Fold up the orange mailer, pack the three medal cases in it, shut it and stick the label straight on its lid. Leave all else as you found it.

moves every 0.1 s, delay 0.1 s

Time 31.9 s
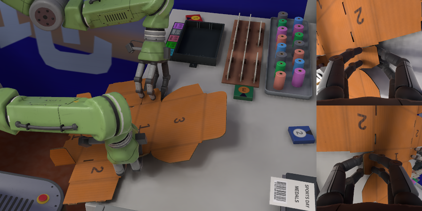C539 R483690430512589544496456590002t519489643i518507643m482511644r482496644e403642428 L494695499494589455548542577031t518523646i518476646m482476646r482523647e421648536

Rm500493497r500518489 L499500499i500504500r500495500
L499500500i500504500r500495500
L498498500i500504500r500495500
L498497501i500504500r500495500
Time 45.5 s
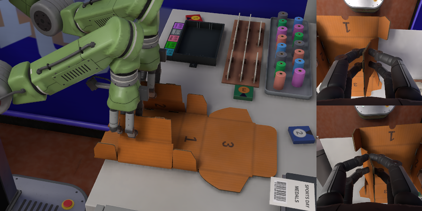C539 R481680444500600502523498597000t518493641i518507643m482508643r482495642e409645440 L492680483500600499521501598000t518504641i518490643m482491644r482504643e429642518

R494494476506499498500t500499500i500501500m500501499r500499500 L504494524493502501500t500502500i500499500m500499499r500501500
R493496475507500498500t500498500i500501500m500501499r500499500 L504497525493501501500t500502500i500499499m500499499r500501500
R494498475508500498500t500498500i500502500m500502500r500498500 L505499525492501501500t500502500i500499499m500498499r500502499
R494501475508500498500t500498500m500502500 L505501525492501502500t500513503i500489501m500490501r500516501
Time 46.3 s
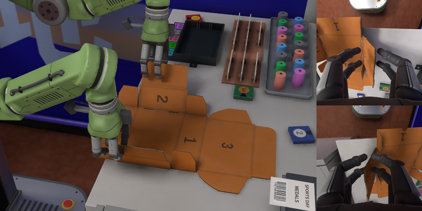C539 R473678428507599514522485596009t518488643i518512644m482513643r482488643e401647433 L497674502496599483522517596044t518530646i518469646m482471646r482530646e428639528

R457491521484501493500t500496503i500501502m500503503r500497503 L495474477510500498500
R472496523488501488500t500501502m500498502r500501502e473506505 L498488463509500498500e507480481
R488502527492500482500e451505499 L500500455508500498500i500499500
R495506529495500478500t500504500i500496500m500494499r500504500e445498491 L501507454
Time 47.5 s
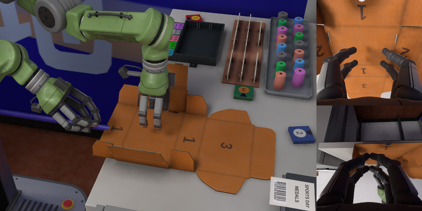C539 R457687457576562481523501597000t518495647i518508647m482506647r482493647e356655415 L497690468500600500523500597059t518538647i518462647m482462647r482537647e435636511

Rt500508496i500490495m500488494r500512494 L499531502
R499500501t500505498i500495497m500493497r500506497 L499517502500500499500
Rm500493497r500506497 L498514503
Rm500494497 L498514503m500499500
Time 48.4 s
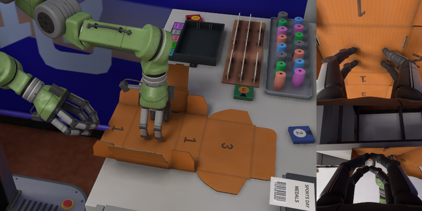C539 R456689458581555481523500597000t518495646i518508646m482506647r482493647e356655411 L498698467501600500523500597059t519538646i518463646m482463646r482538646e434640511

Rr500505498
Rm500495498 Lt500501501i500498502m500497501
hold
Lr500500501
R504506500i500496498
R508518500t500503499
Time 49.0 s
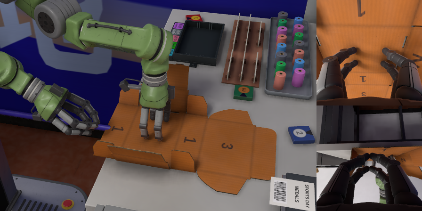C539 R456689458581555481523500597000t518495646i518508646m482506647r482493647e356656411 L498698467501600499523500597059t519538647i518463646m482463647r482538646e434640511

R511527501 Lm500496500r500500501
R512530501501499501500m500495498r500504498 Lt499501500i500497502
R513523499
R516509497t500502498
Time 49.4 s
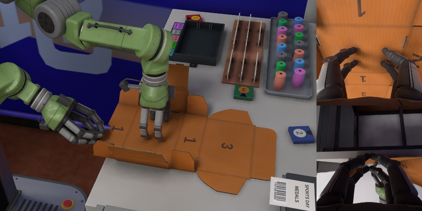C539 R460699458581556481523500597000t518495647i518508646m482506647r482493647e356658414 L498698467501600499523500597059t519538647i518463646m482462647r482538646e434640511

R516495497
R510483498
R506476499m500496498
R509474499t500506497i500491496m500490495r500510495 Li500496502m500501500
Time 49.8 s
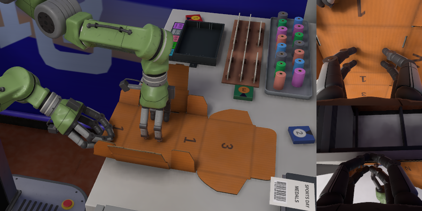C539 R465698457581556482522500598000t518495646i518508646m482506647r482493647e356659419 L498698467501600499523500597059t518538647i518463646m482460647r482538646e434640511

R514475498t500511495i500485493m500484492r500516492 Lt500501500m500502500
R518476497t500512495i500484493m500483492r500517492
R521480496m500483492 Lm500502500
R525484495i500484492 Lm500502500
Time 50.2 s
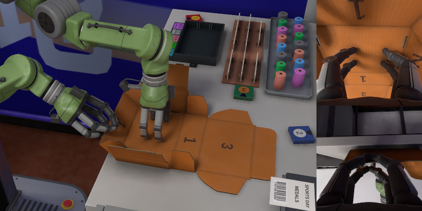C539 R469689456580557482522500598000t518496646i518507646m482505646r482494646e357659422 L498698467501600499523500597059t518538647i518463646m482461647r482538646e434640511

R523483494500500500500t500509496i500486494m500485493r500515493
R516470494501500502500t500499498i500496497m500497497r500504497 Li500495502
R512466487502501508500t500488500i500509500m500510500r500491500
R515474474503501515500t500484501i500514501m500516501r500485501
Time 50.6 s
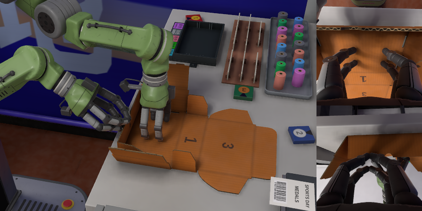C539 R477680453580558482522499598000t519495646i518507646m482505646r482494646e361660428 L498698467501600499523501597060t518538646i518462646m482462647r482538646e434640511

R520485466504500519500m500514501r500487501 Lt501501500
R525491464504500521500
R530495468504500521500r500497500
R538499477504500521500 Lt500500501r500500502
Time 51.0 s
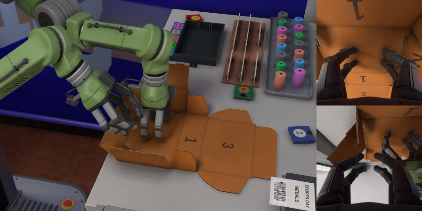C539 R484672440563577486522499597024t519480647i518520647m482520647r482480647e377658438 L498698467501600499523501597061t519538646i518462646m482462647r482538646e434640511

R543502485504500521500
R546503489504500521500
R546505490505500521500 Li500496502
R546505491505500521500
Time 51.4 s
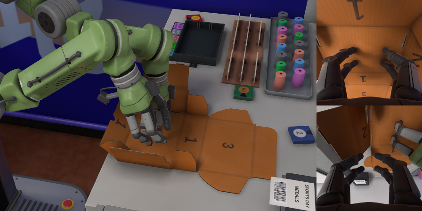C539 R501673432536593492522500598025t519479647i518520647m482521647r482479647e410648438 L498698467501600499523500597061t519538647i518462647m482462647r482537647e434640511

R543509492504500520500 Lt499500500r500501501
R538517494504500519500
R528528497503500515500e547463494 Lt499500499i500497502
R514538501501500507500
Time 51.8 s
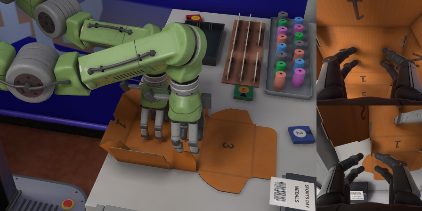C539 R519677429506600499522500597025t519479647i518521647m482521647r482479647e440629434 L498698467501600499523500597061t518538647i518462647m482462647r482537647e434640511

R504539504t500505500i500495500m500495500r500505500 Lr500501501
R500526503500500499500t500506500
Rt500506500i500494500m500495500r500505500
Rt500506500i500494500m500495500r500505500 Lt501500500r500501501
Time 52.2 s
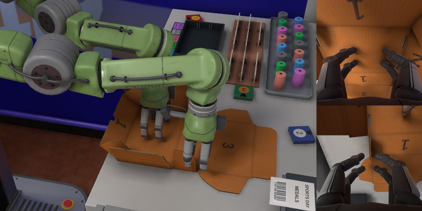C539 R522690429499600500522500597018t519483647i518517647m482518647r482483647e446626434 L498698467501600499523501597060t518538646i518462647m482462647r482538647e434640511

Rt500506500i500494500m500495500r500505500
R500501501t500506500i500494500m500495500r500505500
Rt500506500i500494500m500495500r500506500
Rt500505500i500494500m500495500r500506500
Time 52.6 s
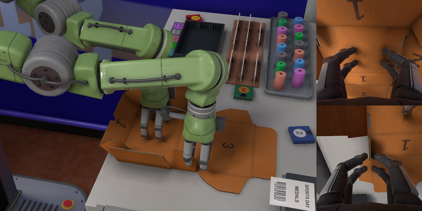C539 R522690429500600500522500597004t519491647i518511647m482512647r482488647e446627434 L498698467501600499523501597060t519538646i518462647m482462647r482538647e434640511

Rt500501500i500499500m500495500r500506500
Rt500503499i500496498m500498499r500502499
Rt500507496i500490495m500493496r500507496
Rt500511494i500484492m500488493r500512493
Rt500513494i500481491m500485493r500515492
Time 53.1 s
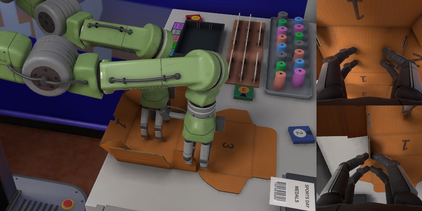C539 R522690430500600500522500597000t519494647i518508647m482507646r482494646e446627434 L498698467501600499523501597060t519538646i518462647m482462647r482538647e434640511

R501500501m500486493
Lr500502501
hold
R499499500
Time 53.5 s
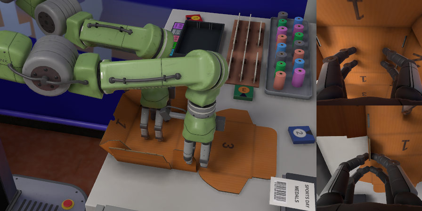C539 R522690430500600500522500597000t519494647i518508647m482506645r482495645e446627434 L498698467501600499523501597060t519538646i518462647m482462647r482538647e434640511

R495495501
R490492502
R488491503
R487492503
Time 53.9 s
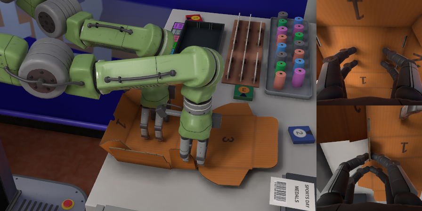C539 R520688430500600500522500597000t518494647i518508647m482506645r482495645e443629435 L498698467501600499523501597060t519538646i518462647m482462647r482538646e434640511

R486494504
R485495504
R484497504
R484498504500500498500
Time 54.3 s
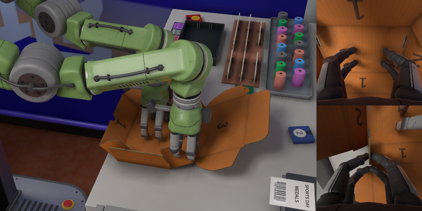C539 R514686431501600500522500597000t518494647i518508647m482506645r482495645e438632435 L498698467501600499523501597060t519538646i518462647m482462647r482538646e434640511

R485499504498500490500
R485500504496500483500
R484501504495500480500 Li500496501
R484502504495500480500
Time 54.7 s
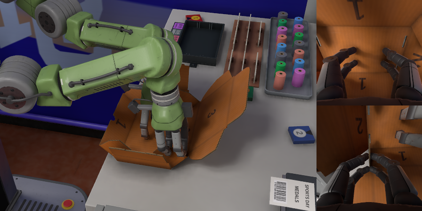C539 R509685433519598496522500597000t518494647i518508647m482506645r482495645e425641437 L498698467501600499523501597060t519538646i518462647m482462647r482538646e434640511

R484504504496500480500
R485505504496500480500 Li500496502
R485506504495500480500
R485508504495500479500
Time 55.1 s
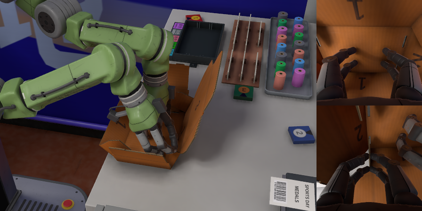C539 R503685434548587489522500597000t518494647i518508647m482506645r482495645e403653439 L498698467501600499523501597060t519538646i518462646m482462646r482538646e434640511

R486510504496500479500
R488509503497500483500 Lm500499500
R493507502498500490500
hold
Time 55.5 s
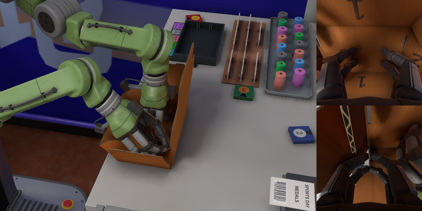C539 R499687435569570484523500597000t518494647i518508647m482506645r482495645e382660438 L498698467501600499523501597060t519538646i518462646m482462646r482538646e434640511

Lm500500501r500502502
Lt499500500m500501500
L497509503t500496500i500503501m500505500r500496501
L497496503t500490500i500510500m500510499r500490500
R499503501 L496482504500500498500t500488500i500512500m500512500r500488500
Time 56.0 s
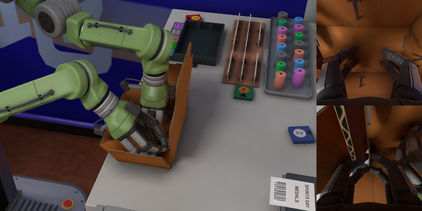C539 R499687435571569484523500597000t518494647i518508647m482506645r482495645e380660438 L498698467501600500523500597058t518536646i518462647m482464647r482537647e434640511

Ri499482491 L495468504497500489500t500488500i500512500m500512500r500488500
Ri499482491 L492464505496500482500t500499500i500502500m500502500r500497500
Ri499482491 L490465505496499480500t500495499i500508498m500507498r500492498
Ri499482491 L490467507496499480500t500497500i500504500m500503500r500496500
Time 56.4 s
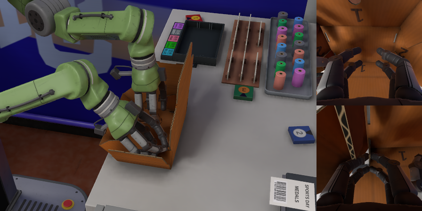C539 R499687435570569484523500597000t518494647i518508647m482506645r482495645e380660438 L496685469519598496523500597036t519525646i518473647m482475646r482525647e426641516

Ri498482491 L488472512496500479500t500498500i500503500m500503500r500497500
Ri498482491 L485479518496500479500i500499501m500499501r500500501
Ri498482491 L481489524495500480500t500499500i500502500m500501500r500498500
Ri498482491 L480497528495499480500t500495499i500507498m500506498r500493498
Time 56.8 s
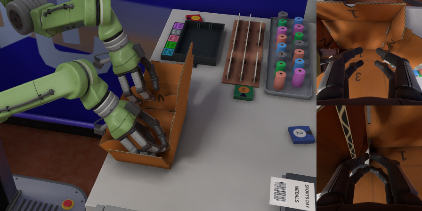C539 R499686435570569484522500597000t518494647i518508647m482506645r482495645e380660438 L491674475547588490522500598030t519523646i518477647m482478646r482522647e410646526

Ri498482491 L479501530496499479500t500501500i500501500m500500501r500499500
Ri498482491 L480502530496499479500t500500501i500500501m500500501
Ri498482491 L482503529495500479500t500501501i500498501r500503501
Rt501512494i498482491e500499500 L490508524496500481500e462504540
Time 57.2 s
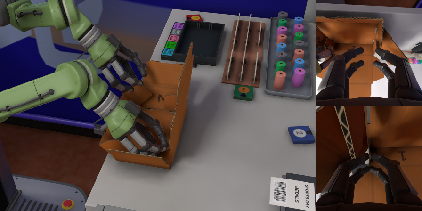C539 R499686435570569484523500597000t518494647i518508647m482506645r482495645e380660438 L484673487571569485521500598026t519522647i518479647m482479647r482519646e389650546

Ri498482491e500498500 L507518512498500487500e482510514
Ri498482491 L518522502499500493500t500495500i500505500m500505500r500495500
Ri498482491 L513514499
Ri498482491 L504505499t500495500i500505500m500505500r500495500
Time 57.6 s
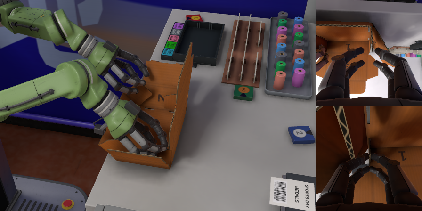C539 R499686435570569484523500597000t518494647i518508647m482506645r482495645e380659438 L487680491581556482521500598021t519519647i518481647m482481647r482518647e379653554

Ri498482491 Lt500495500i500505500m500505500r500495500
Ri498482491 Lt500495500i500505500m500505500r500495500
Ri498482491 Lt500494500i500505500m500506500r500495500
Ri498482491 Lt500494500i500505500m500506500r500495500
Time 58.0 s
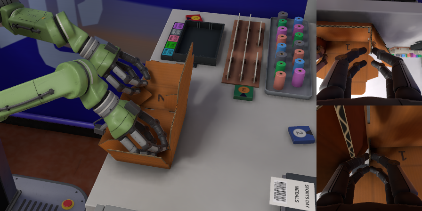C539 R499686435570569484523500597000t518494647i518508647m482506645r482495645e380659438 L487680491581556482521500598009t519512647i518487647m482487647r482512647e379653553

Ri498482491 Lt500494500i500506500m500506500r500495500
Ri498482491 Lt500494500i500506500m500506500r500495500
Ri498482491 Lt500499499i500502499m500502499r500499499
Ri498482491 Lt500496497i500507496m500505497r500495497
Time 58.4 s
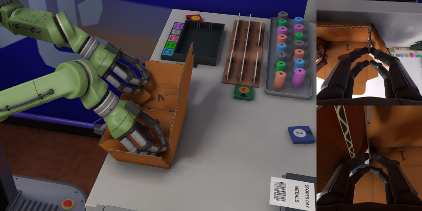C539 R499686435570569484523500597000t518494647i518508647m482506645r482495645e380659438 L487680491581556483521500598000t519507648i518491648m482493647r482507647e379653553

Ri498482491 Lt500492496i500512494m500510495r500490495
Ri498482491 Lt500490495i500513494m500512494r500487494
Ri498482491 L500500500
Ri498482491 L501501500t500491496i500513494
Ri498482491 L501501499
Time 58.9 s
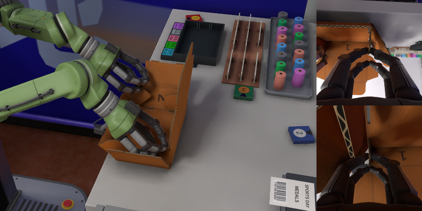C539 R499686435570569484523500597000t518494647i518508647m482506645r482495645e380659438 L487680491581556483521500598000t519506646i518492646m482495646r482506646e379653553

Ri498482491
Ri498482491
Ri498482491 L501501500
Ri498482491
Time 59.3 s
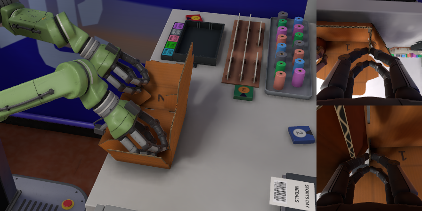C539 R499686435570569484523500597000t518494647i518508647m482506645r482495645e380659438 L487680491581556483521500598000t518506646i518492646m482495646r482506646e380653553

Ri498482491 L502502499
Ri498482491 L506504498
Ri498482491 L509505498
Ri498482491 L510506498500500501500
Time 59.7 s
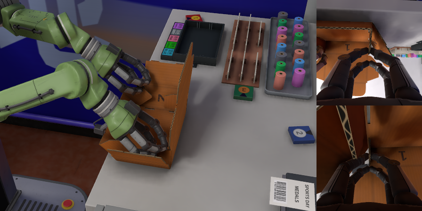C539 R499686435570569484523500597000t518494647i518508647m482506645r482495645e380659438 L489680491581556482521500598000t518506646i518492646m482495646r482506646e380654552

Ri498482491 L511507497500500502500
Ri498482491 L511507498501500503500
Ri498482491 L510508498502500505500
Ri498482491 L511508498502500509500
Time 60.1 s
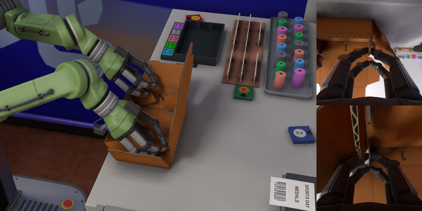C539 R499686435570569484523500597000t518494647i518508647m482506645r482495645e380659438 L493682490580557483521500598000t518506646i518492646m482495646r482506646e383655548

Ri498482491 L511508498503500513500
Ri498482491 L510508498503500515500
Ri498482491 L509508498503500515500
Ri498482491 L509508499504500515500
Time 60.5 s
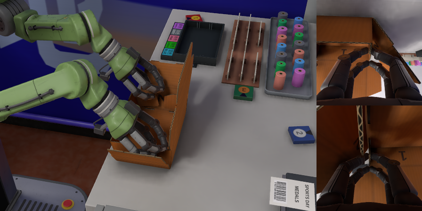C539 R499686435570569484523500597000t518494647i518508647m482506645r482495645e380659438 L498685489570570485521500598000t518506646i518492646m482495646r482506646e391656540

Ri498482491 L509509499504500515500
Ri498482491 L509510498503500515500
Ri498482491 L507509499502500512500
Ri497482491 L503507500502500507500
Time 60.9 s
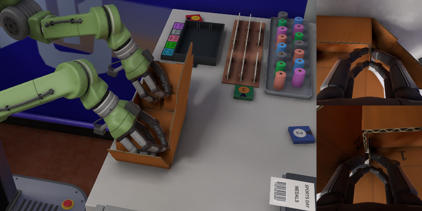C539 R499686435570569484523500597000t519494647i518508647m482506645r482495645e380659438 L501688488553584489521500598000t518506646i518492646m482494646r482505645e403654533

Ri497482491
Ri497482491 Li499513494m500513494r500492497
Ri497482491
R501502500t500507496i498489495m500492496r500509496 Lt501486493i499521490m500521489r500484493
R501500500t500501499i500498499m500498499r500502499 L501507500t501476485i499533478m500533477r500472482
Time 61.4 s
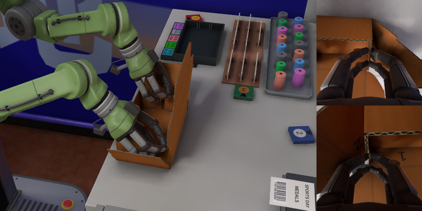C539 R498687435570569484523500597000t519494647i518508647m482506645r482495645e380659438 L502688488549587490520500598000t518506646i518492646m482493646r482504644e407653531

R501499500t500499500i500501500m500501500r500499500 L501508500t501471480i499540470m500540469r500464473
Rt500499500i500501500m500501500r500498500 Lt500471480m500541469
R499493500t500498500i500502500m500502500r500498500 Lr500466475
R495476500t500498500i500502500m500502500r500498500 Lt500472481
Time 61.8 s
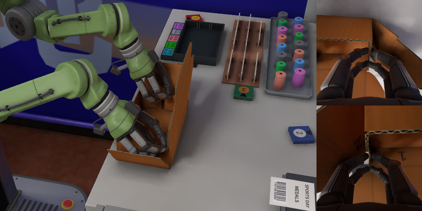C539 R499686435570569484523500597002t518492647i518510647m482508646r482493646e380659438 L502688488549587490521500598000t518505645i518493645m482493646r482502642e407653531

R491464496501500501500t500493499i500506499m500508500r500493500 Li499540470
R487466486504499504500t500488500i500511500m500513501r500487501
R485474476508498508500t500484500i500515500m500518501r500482501
R485482471512497512500t500484500i500516500m500517501r500482501
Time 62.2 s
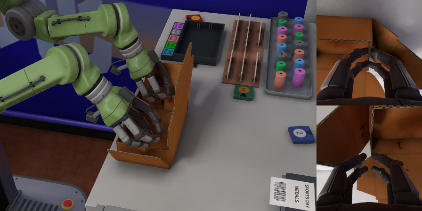C539 R495674432569571486522498598015t518485646i518515647m482515646r482486646e380657438 L502688488549587490521500598000t518505645i518493645m482493646r482502642e407653531

R486486469514496513500m500511500r500488500
R487488468515496514500m500505500r500494500
R488491467515496515500
R489496465515496515500
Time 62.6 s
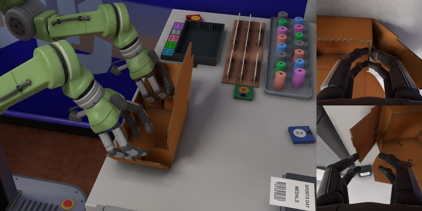C539 R488668420556583505518482597045t518469646i518530647m482531647r482470647e388652436 L502688488549587490521500598000t518505645i518493645m482493646r482502642e407653531

R492504465515496514500
R495514468516496514500
R497524478515496514500
R501533494515496514500
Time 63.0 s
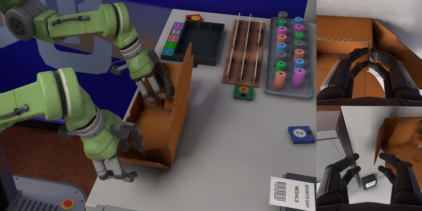C539 R483669407537589528518464591046t518469646i518531647m482531647r482469647e400645425 L502688488549587490521500598000t518505645i518493645m482493646r482502642e407653531

R503533505512497511500
R502519506506498506500
hold
hold
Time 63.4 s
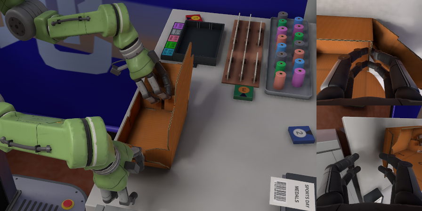C539 R483681406521587545520451585046t518469646i518531647m482531647r482469647e408643419 L502688488549587490521500598000t518505645i518493645m482493646r482502642e406653531

hold
hold
R504493516498500501500
R507487531496500501500
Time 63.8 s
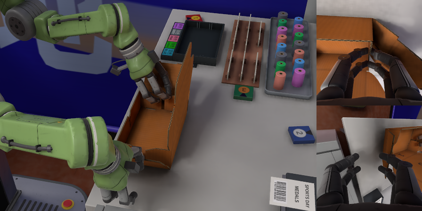C539 R483681406521587545520451585046t518469646i518531647m482531647r482469647e408643419 L502688488549587490521500598000t518505645i518493645m482493646r482502642e407653531

R509485538494501500500
R509486540493501499500
R510489540493503496500
R510493538492504492500 Lt501472481i499540470
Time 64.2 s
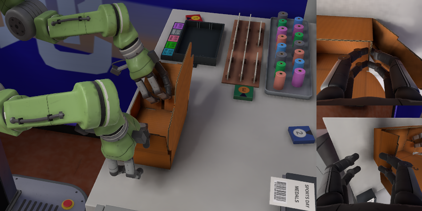C539 R487675421521590537521458589046t518469646i518531647m482531647r482469647e407644426 L502688488549587490521500598000t518505645i518493645m482493646r482502642e407653531

R509498531491505489500 Li499540470
R508500525489505488500 Li499540470
R507502520488505487500 Li499540470
R507504516488504487500i500504501 Li499540470
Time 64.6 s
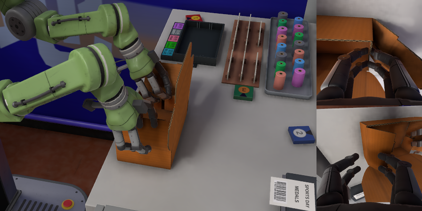C539 R491674434536591522522469592043t518469646i518528646m482531647r482469647e400649434 L502688488549587490521500598000t518505645i518493645m482493646r482502642e407653531

R507509512487504487500i500505501 Li499540470
R507513509487504486500i500506501 Li499540470
R507516507487503486500i500506501 Li499540470
R508517505487502486500i500506501 Li499540470
